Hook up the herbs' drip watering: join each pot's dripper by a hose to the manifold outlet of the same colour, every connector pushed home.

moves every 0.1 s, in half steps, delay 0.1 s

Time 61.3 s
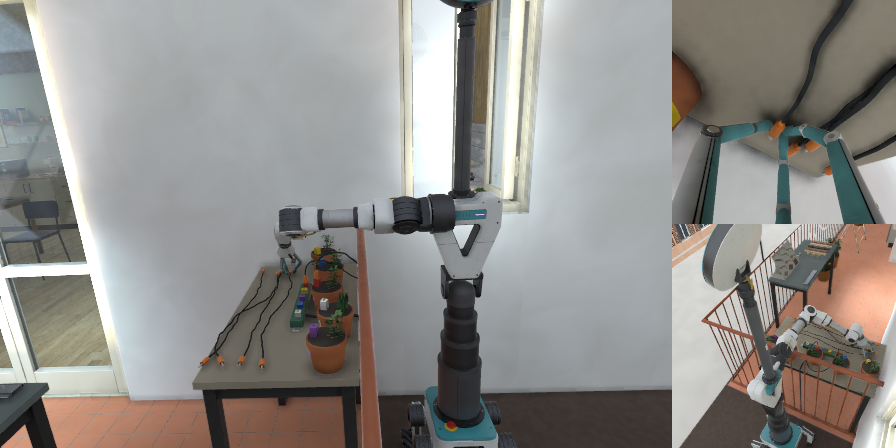C516 R430684702493586550400494495012t500474699i504502700m494502701e460588583

R503498499t500501500i497499499m505498498
R503486499t500516495i478487489m524487488
R503472499t500532487i460477474m542476473
R503456499t500537484i454474468m547474467
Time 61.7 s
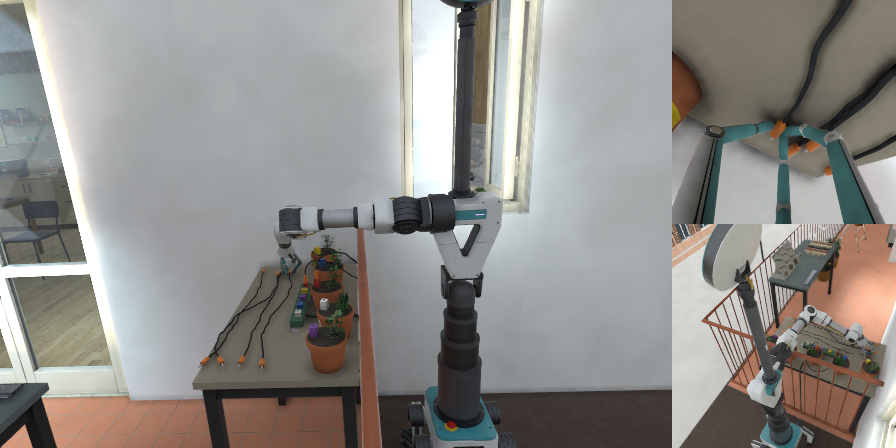C516 R430684702493587550400494495008t500477699i504501700m496501700e460588582

R503452499t500529489i461479475m540478475
R503462499t500527490
hold
hold
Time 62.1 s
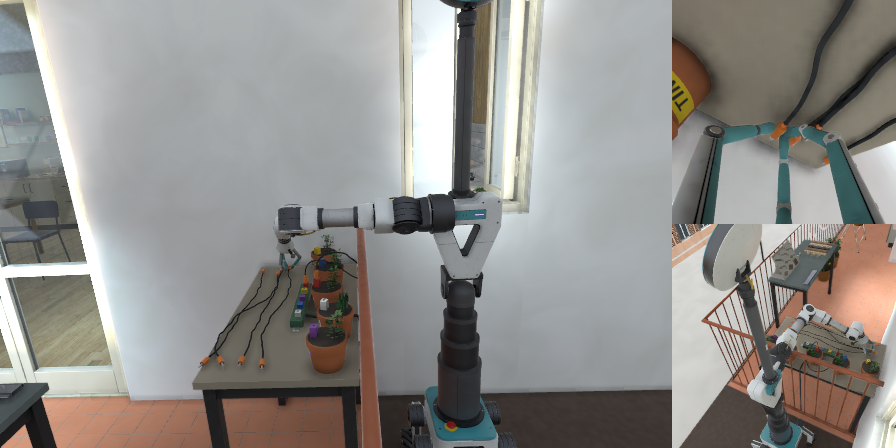C516 R430678702493586550400494495006t500480697i503502700m496502700e460586581

hold
hold
R503492499499498497500
R504486497499496493500
R502474496499490484500
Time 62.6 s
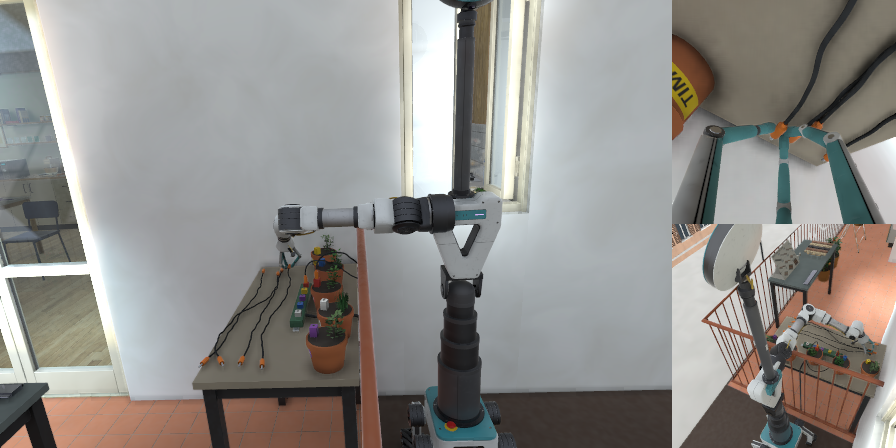C516 R430677702493587550400495495006t500480697i503502700m496502700e460586581

R502464496499484475500
R503452495498478468500
R504444495499476462500
R506440492496474458500
